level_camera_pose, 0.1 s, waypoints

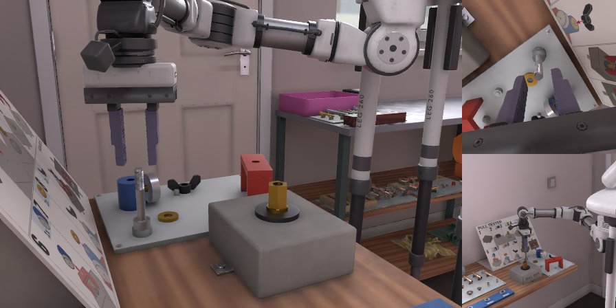R -127 141 532, 0 100 0, -100 1 -5, 31. Camera 256, 0 25 97, 100 0 0
R468535383500600500400501495031

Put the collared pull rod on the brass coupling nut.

R469542383501600500400501495031
